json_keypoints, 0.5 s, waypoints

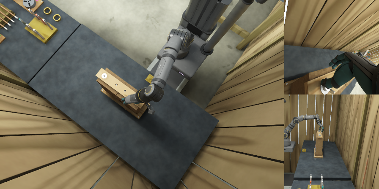R 575 -1 331, 0 0 -100, 59 -81 0, 44, tips 13 10 104, 18 67 106, 3 66 106. Base. Camera 662 126 1296, -16 -11 -98, -60 80 0
{"arm": {"points": [575.3, -1.1, 450.7, 556.2, 24.6, 330.8, 593.9, -26.6, 330.6], "thumb": [13.0, 10.4, 104.4], "index": [17.9, 66.7, 105.7], "middle": [3.1, 66.5, 105.5]}, "base": [0.0, 0.0, 0.000]}

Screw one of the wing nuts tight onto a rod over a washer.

{"arm": {"points": [579.3, -9.5, 450.6, 565.1, 9.8, 330.6, 593.4, -28.7, 330.6], "thumb": [15.7, 15.4, 104.4], "index": [17.8, 66.6, 105.7], "middle": [3.2, 67.0, 104.7]}, "base": [-0.1, -0.2, 0.000]}
